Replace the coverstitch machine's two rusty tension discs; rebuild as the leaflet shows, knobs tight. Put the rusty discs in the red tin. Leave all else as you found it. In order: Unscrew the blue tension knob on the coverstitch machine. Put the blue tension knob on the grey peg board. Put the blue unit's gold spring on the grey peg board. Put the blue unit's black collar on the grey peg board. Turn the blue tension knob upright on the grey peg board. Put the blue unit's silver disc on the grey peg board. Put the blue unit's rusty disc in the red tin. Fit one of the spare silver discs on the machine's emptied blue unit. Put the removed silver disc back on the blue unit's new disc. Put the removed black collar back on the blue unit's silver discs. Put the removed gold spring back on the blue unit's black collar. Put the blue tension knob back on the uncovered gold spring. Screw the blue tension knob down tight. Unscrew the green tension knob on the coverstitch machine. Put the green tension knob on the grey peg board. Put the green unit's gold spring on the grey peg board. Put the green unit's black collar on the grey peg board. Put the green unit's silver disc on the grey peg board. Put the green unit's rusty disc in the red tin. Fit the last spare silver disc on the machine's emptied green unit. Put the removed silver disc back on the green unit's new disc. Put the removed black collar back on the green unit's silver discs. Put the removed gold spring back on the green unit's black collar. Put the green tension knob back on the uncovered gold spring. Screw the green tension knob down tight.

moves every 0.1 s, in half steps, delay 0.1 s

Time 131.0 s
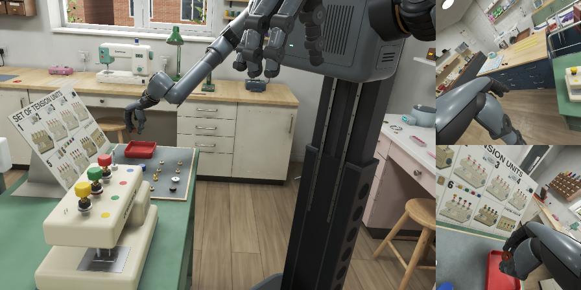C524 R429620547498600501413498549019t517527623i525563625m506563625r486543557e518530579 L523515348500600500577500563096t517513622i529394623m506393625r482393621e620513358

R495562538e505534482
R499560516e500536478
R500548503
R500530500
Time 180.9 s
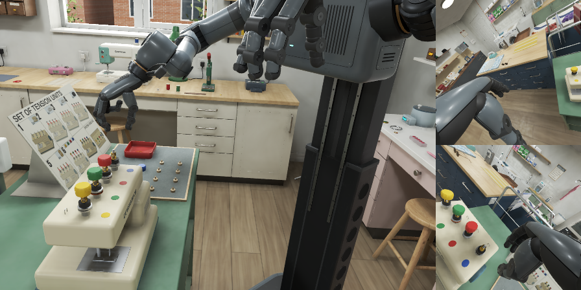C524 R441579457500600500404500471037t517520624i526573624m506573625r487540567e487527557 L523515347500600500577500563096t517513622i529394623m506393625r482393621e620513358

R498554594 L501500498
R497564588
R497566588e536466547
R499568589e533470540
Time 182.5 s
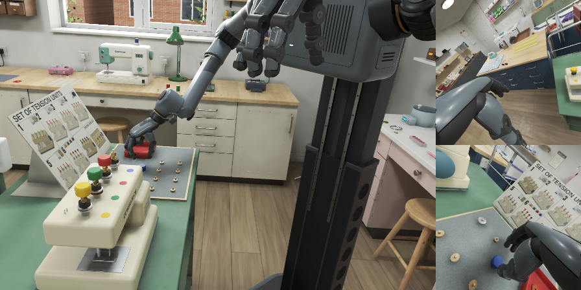C524 R440634520500600499404500471037t517520624i526574624m506574625r487540567e514531576 L523515347500600500578500563096t517513622i529394623m506393625r482393621e620513358

hold
hold
hold
hold
hold
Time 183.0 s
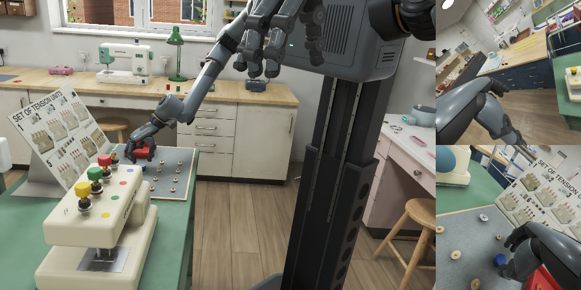C524 R440636520500600500404500471037t517520624i526574624m506574625r487540567e514532575 L523515347500600500577500563096t517513622i529394623m506393625r482393621e620513358

hold
R501508498
R503518500
R503526500
R500530500t500504500i500498500m500497500
R500526500t500505499i500499500m500498499
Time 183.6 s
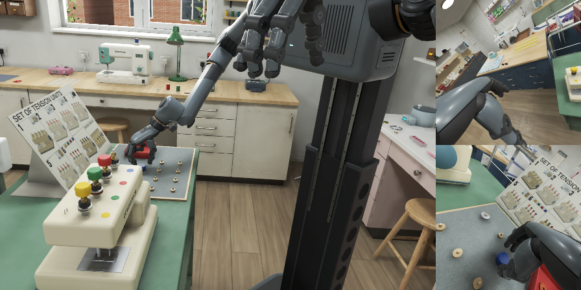C524 R441640520500600500404500471037t517520624i526573624m506574625r487540567e516537573 L523515347500600500577500563096t517513622i529394623m506393625r482393621e620513358

R501520498t500510499i500497500m500496499r500500498
R500510500t500501500i500501500m500499500r500500499
Rt500504500i500498500m500498500
Rt500496500m500500501r500500501
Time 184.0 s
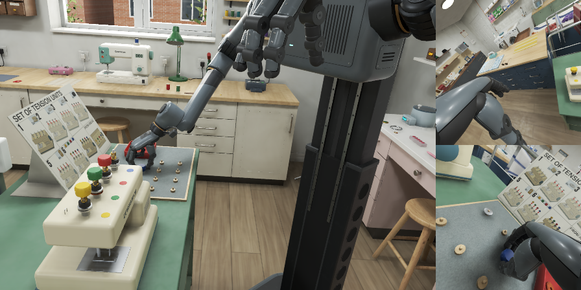C524 R441644520500600500404500471028t517526623i526572624m506571624r487540566e517539572 L523515347500600500577500563096t517513622i529394623m506393625r482393621e620513358

Rt500501500m500498500
Rt500503500i500496500m500496500
Rt500504500i500496500m500495500
Rt500499500i500496500m500500501
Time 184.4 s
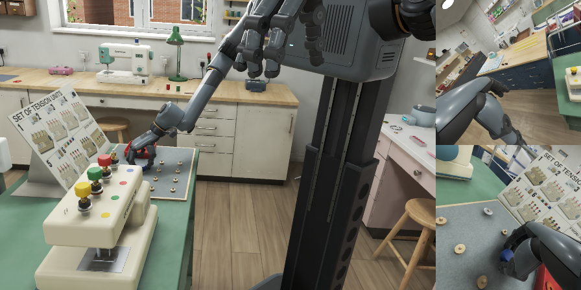C524 R441644520500600500404500471025t517527624i525569624m506569625r487540566e517539572 L523515347500600500577500563096t517513622i529394623m506393625r482393621e620513358

Ri500496500m500501500
Rt500503499i500499500m500497499
Rt501511498i500498499m500494498r500500498
Rr500500497
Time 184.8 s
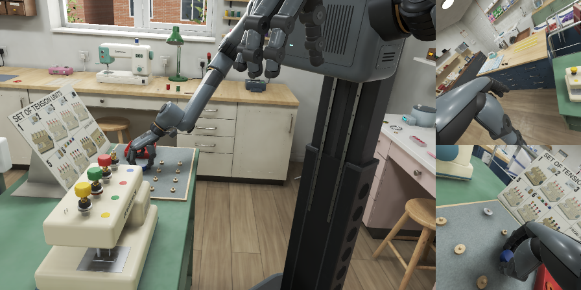C524 R441644520500600500404500471025t517526623i525566625m506568625r487540566e517539572 L523515347500600500577500563096t517513622i529394623m506393625r482393621e620513358

Rt501511498i500497499
Ri500496499m500494498r500500497
Rr500500497
Rt500510497i500495499
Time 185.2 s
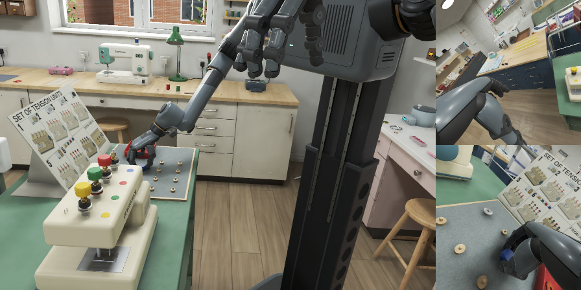C524 R441644520500600500404500471023t517528623i525567624m506567625r487540563e517539572 L523515347500600500577500563096t517513622i529394623m506393625r482393621e620513358

Rt500511497r500500497
R500498500
R500484500m500493498r500501497
R500470500t501511497
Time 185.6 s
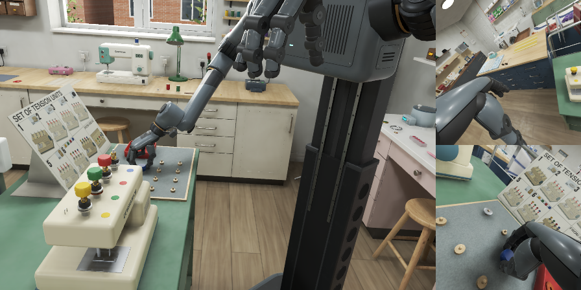C524 R441643520500600500404500471022t517528623i525566624m506567625r487540559e516538572 L523515347500600500577500563096t517513622i529394623m506393625r482393621e620513358

R500456500r500501498
R500442500
R499420494
R500404483r500501499e467412526
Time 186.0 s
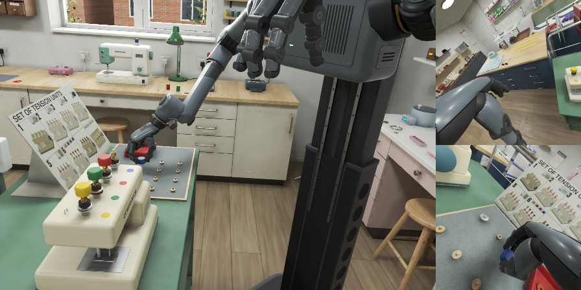C524 R440632520500600500404500471022t517528623i525566624m506567625r487542557e514528578 L523515347500600500577500563096t517513622i529394623m506393625r482393621e620513358

R501408457t501512497i500495499m500492497
R502418431t501514497i500494499
R502426413t502514496
R501430408
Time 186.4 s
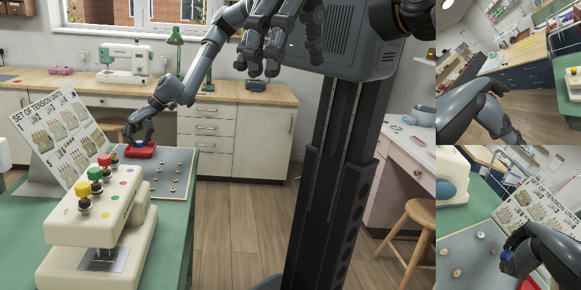C524 R441611507500600500404500471022t517528623i525566625m506567625r486543556e506515578 L523515347500600500577500563096t517513622i529394623m506393625r482393621e620513358

R501432408
R504432407
R502434409
R502434406e459516464
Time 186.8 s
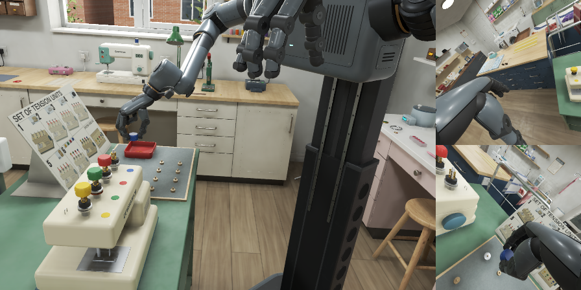C524 R441599489500600500404500471022t517528623i525566625m506567625r486543556e498516573 L523515347500600500577500563096t517513622i529394623m506393625r482393621e620513358

R501432408
R501434408
R504438403
R504446400
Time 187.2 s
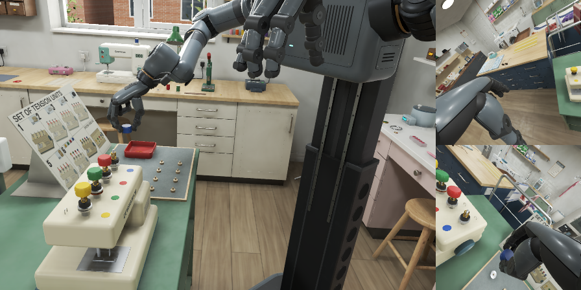C524 R441585470500600500404500471022t517528623i525566625m506567625r486543556e489523562 L523515347500600500577500563096t517513622i529394623m506393625r482393621e620513358

R504462396
R504480393
R506498397
R506514411e481532419
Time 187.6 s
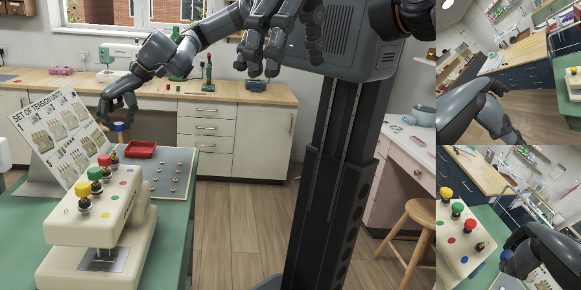C524 R442578447500600500404500471022t518528623i525566625m506567625r486543556e482534542 L523515347500600500577500563096t517513622i529394623m506393625r482393621e620513358

R504528445e493520451
R502532480
R501522498t500514496i500494498
R499508504 L499498504
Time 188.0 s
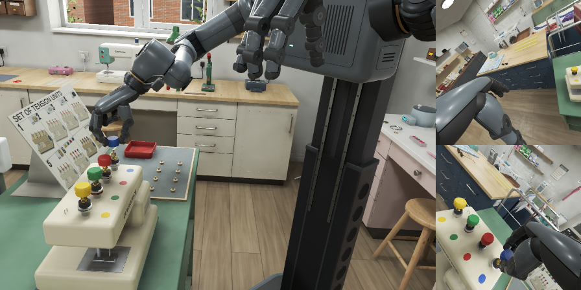C524 R443584437500600501404500471022t518528623i525566625m506567625r486543556e481537535 L523515347500600500577500563096t517513622i529394623m506393625r482393621e620513358

R500502503498500499500
R500500500
L501502498
hold
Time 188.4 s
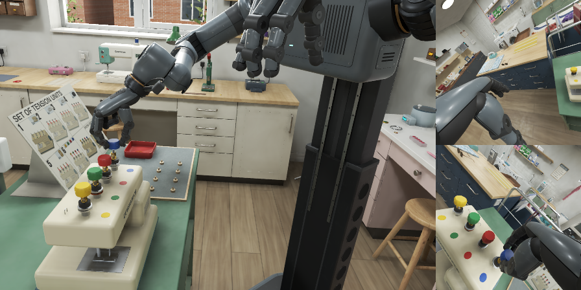C524 R443584437500600500404500471022t517528623i525566624m506568625r486543556e481537535 L523515347500600500577500563096t517513622i529394623m506393625r482393621e620513358

hold
hold
hold
hold
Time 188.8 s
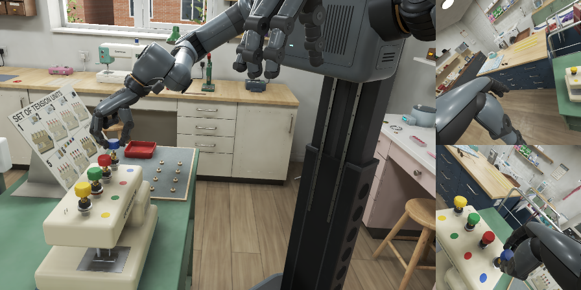C524 R443584437500600500404500471022t517528623i525566624m506568625r486543556e481537535 L523515348500600500578500563096t517513622i529394623m506393625r482393621e620513358

hold
R499508502
R496516502
R495518504
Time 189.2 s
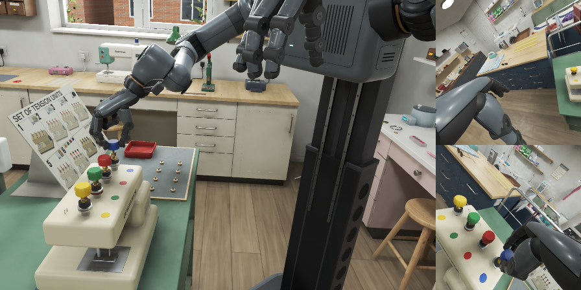C524 R442586437500600500404500471022t517528623i525566624m506568625r486543556e481537535 L523515347500600500577500563096t517513622i529394623m506393625r482393621e620513358

R496514502
hold
hold
hold
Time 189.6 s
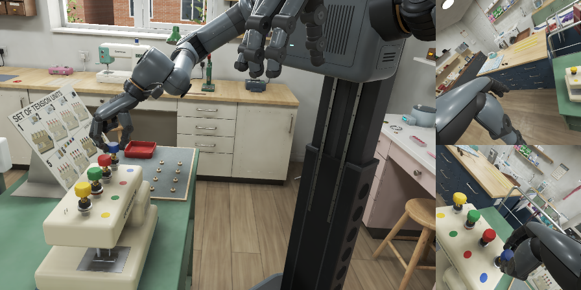C524 R442587438500600500404500471022t517528623i525565624m506567624r486543556e482538535 L523515348500600500577500563096t517513622i529394623m506393625r482393621e620513358

hold
R499500502
R499494502 L498500499
R497490500
R497484500
hold
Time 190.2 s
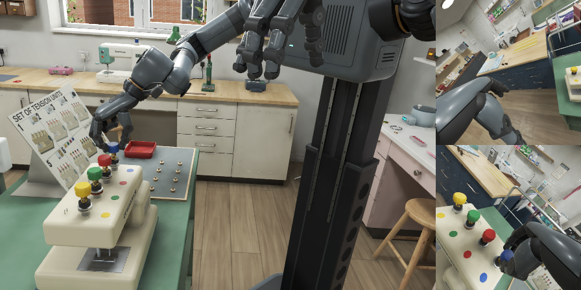C524 R442586438501600500404501471022t517528623i525566624m506567625r486543556e481537535 L523515347500600500577500563096t517513622i529394623m506393625r482393621e620513358

R499486502 L500498503
hold
hold
L500500500
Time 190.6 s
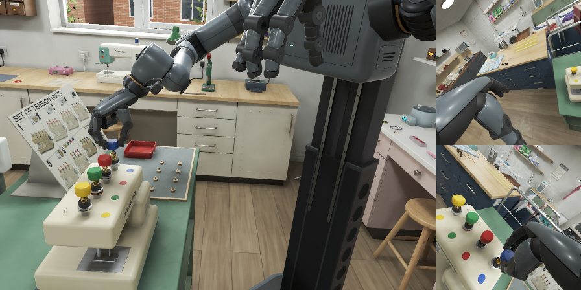C524 R442585438500600500404500471022t516528623i525566624m506567625r486543556e481537535 L523515348500600500577500563096t517513622i529394623m506393625r482393621e620513358

hold
hold
Rt502514497m500491497
hold
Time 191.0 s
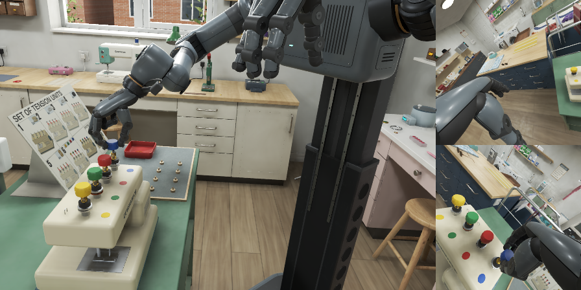C524 R442585438500600500404500471022t517528623i525566624m506567625r486543556e481537535 L523515347500600500578500563096t517513622i529394623m506393625r482393621e620513358

hold
hold
R500506497
R501512496
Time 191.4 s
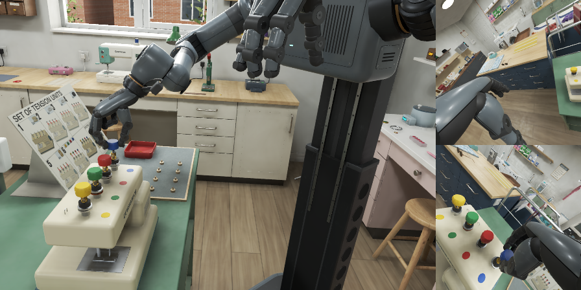C524 R442585438500600500404500471022t517528624i525566624m506567625r486543556e481537535 L523515347500600500577500563096t517513622i529394623m506393625r482393621e620513358

R501514498
R499512502
R499510502
hold
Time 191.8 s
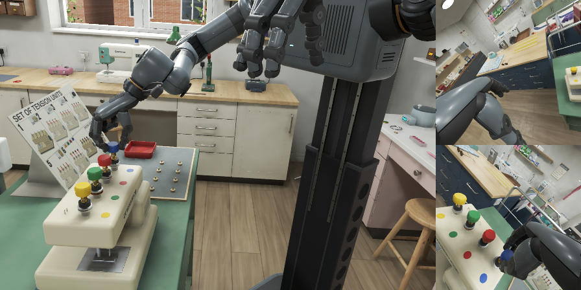C524 R442587437500600500404500471022t517528624i525565624m506567625r486543556e482538535 L523515348500600500577500563096t517513622i529394623m506393625r482393621e620513358

hold
R498500499
R497494500
R497488500
R498484499
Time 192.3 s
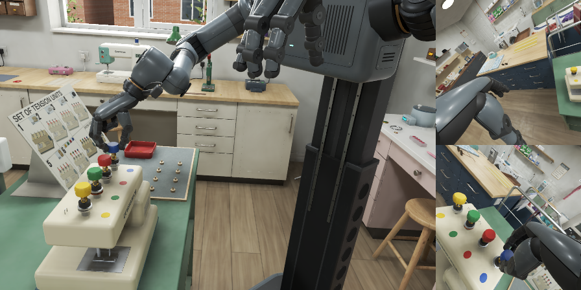C524 R442586438501600500404501471022t517528624i525565624m506567625r486543556e482538535 L523515347500600500577500563096t517513622i529394623m506393625r482393621e620513358

hold
hold
R502492501
hold
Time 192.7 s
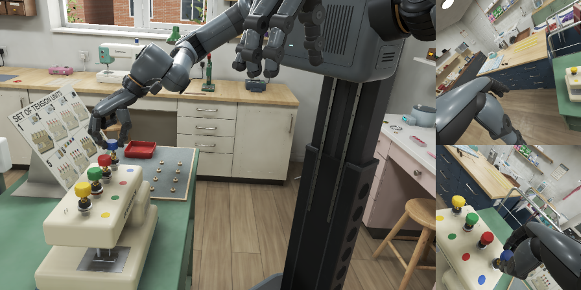C524 R442584437500600500404500471022t517527624i525565624m506567625r486543556e481537535 L523515348500600500577500563096t517513622i529394623m506393625r482393621e620513358

hold
hold
hold
hold
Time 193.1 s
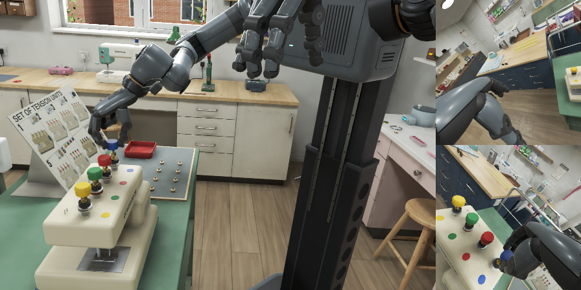C524 R442584437500600500404500471022t517527624i525565624m506567625r486543556e481537535 L523515347500600500577500563096t517513622i529394623m506393625r482393621e620513358

R502500501
hold
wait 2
R500506500
R501512498
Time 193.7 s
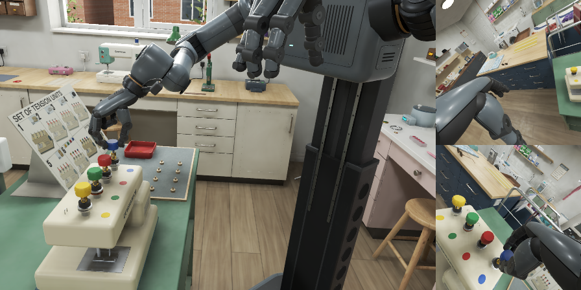C524 R442585437500600500404500471022t517527624i525565624m506567625r486543556e481537535 L523515347500600500577500563096t517513622i529394623m506393625r482393621e620513358

R500514500
R497512500
R498508499t501515495i500497499
hold
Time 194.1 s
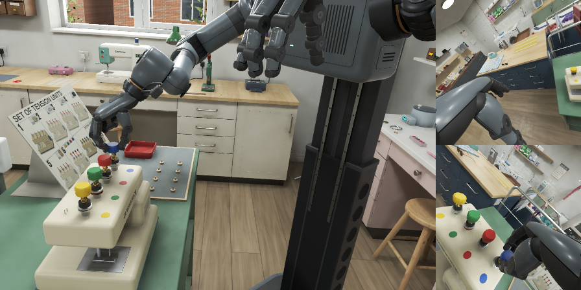C524 R442587437500600500404500471021t517527624i525565624m506566625r486543556e482538535 L523515348500600500577500563096t517513622i529394623m506393625r482393621e620513358

L497502498
hold
R497504500
R497500500
R498494499
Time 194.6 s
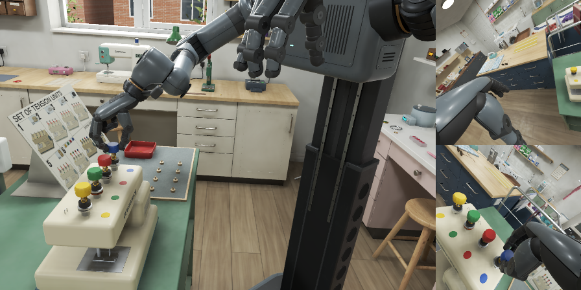C524 R442587437500600500404500471022t517527623i525565624m506566624r486543556e482538535 L523515347500600500577500563096t517513622i529394623m506393625r482393621e620513358

R498488499
R498484499e492488501
R498484499e493488500
hold
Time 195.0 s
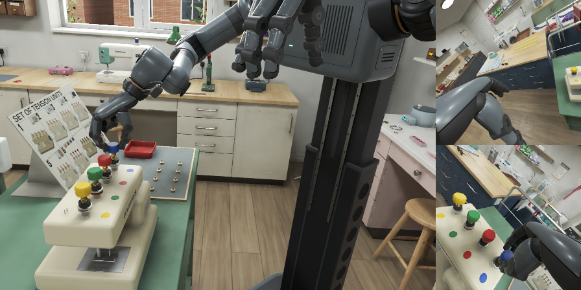C524 R442586437501600500404501471022t517527623i525565624m506567625r486543556e481537535 L523515347501600500577500563096t517513622i529394623m506393625r482393621e620513358

hold
hold
hold
hold
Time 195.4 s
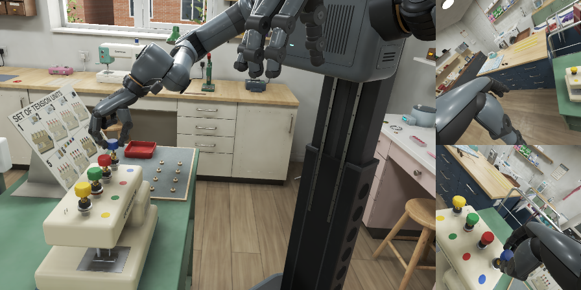C524 R442584437500600500404500471022t517528623i525565624m506567625r486543556e481537535 L523515347500600500577500563096t517513622i529394623m506393625r482393621e620513358

hold
hold
hold
R500506503
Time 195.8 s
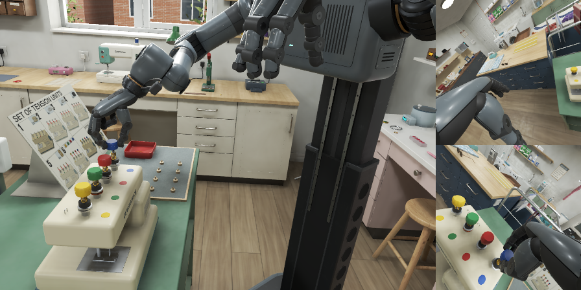C524 R442584437500600500404500471022t517528623i525565624m506567625r486543556e481537535 L523515347500600500577500563096t517513622i529394623m506393625r482393621e620513358

R502514504
R502516504
R499514502
hold
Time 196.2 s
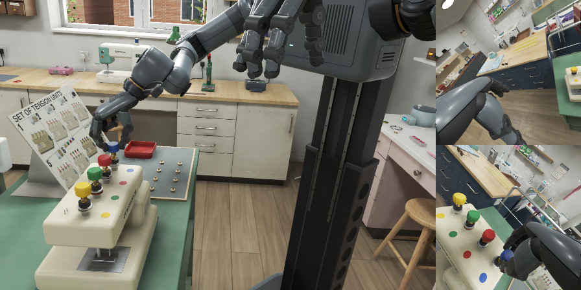C524 R442587438500600500404500471022t517528623i525565624m506567625r486543556e481537535 L523515347500600500577500563096t517513622i529394623m506393625r482393621e620513358

hold
hold
R497508505
R497506505 L496500502
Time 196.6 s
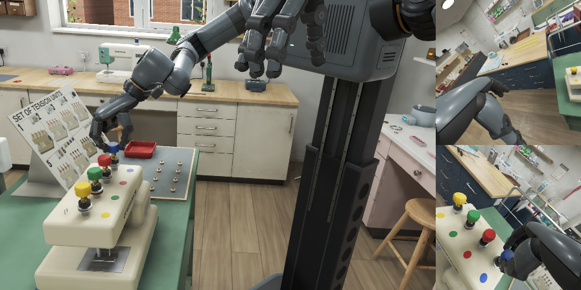C524 R442587438500600499404500471022t517528623i525565624m506567625r486543556e482537535 L523515347500600500577500563096t517513622i529394623m506393625r482393621e620513358

R497502505
R497496505
R498490503
R498486503
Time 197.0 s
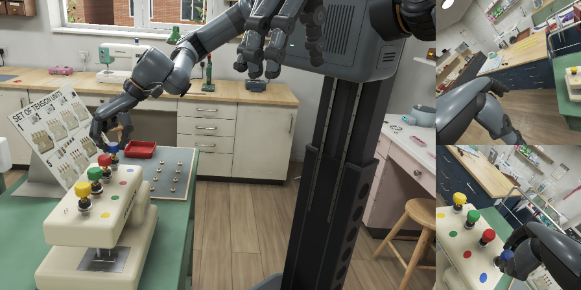C524 R442587438501600500404501471022t518528623i525566624m506567625r486543556e481537536 L523515347500600500577500563096t517513622i529394623m506393625r482393621e620513358

R498486503t499514497m500491496
hold
R498488503
hold
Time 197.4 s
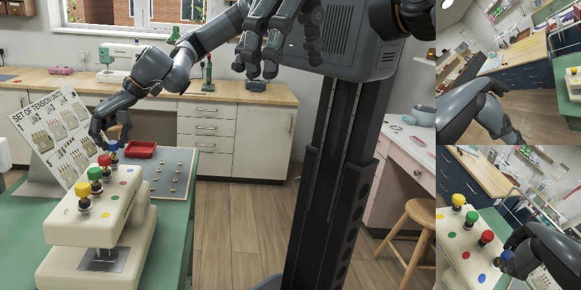C524 R442585438500600500404500471022t516528623i525566624m506567624r486543556e481537536 L523515348500600500578500563096t517513622i529394623m506393625r482393621e620513358

R500500497 L501500498
hold
hold
hold
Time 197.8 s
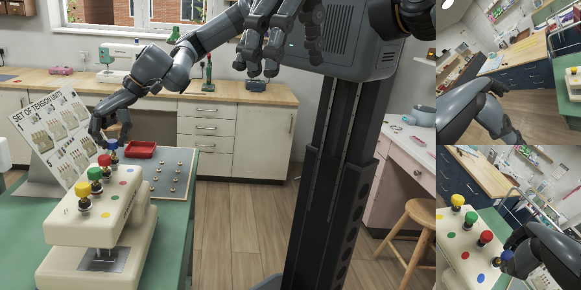C524 R442585438500600500404500471022t516528623i525566624m506567624r486543556e481537536 L523515347500600500578500563096t517513622i529394623m506393625r482393621e620513358

hold
hold
hold
Rt502514496
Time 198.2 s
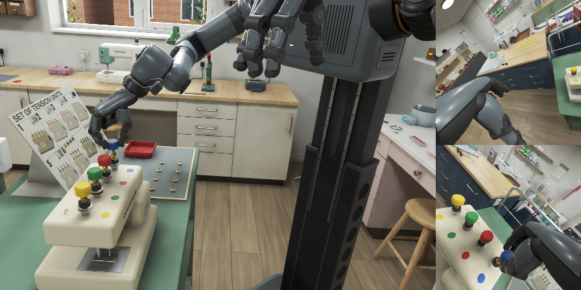C524 R442585438500600500404500471022t516528623i525566624m506567624r486543556e481537535 L523515347500600500577500563096t517513622i529394623m506393625r482393621e620513358

hold
R504504498
R505510496
R504514498
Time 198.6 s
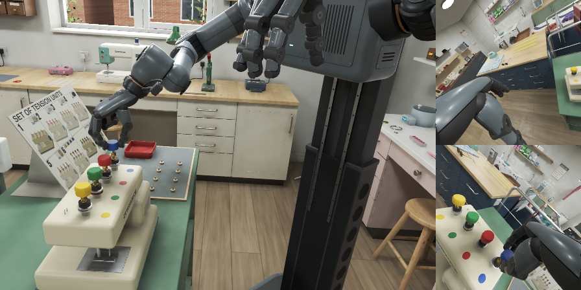C524 R442586437500600500404500471022t517528623i525566624m506567624r486543556e481537535 L523515347500600500577500563096t517513622i529394623m506393625r482393621e620513358

R500512500
R498508499
hold
L498502499
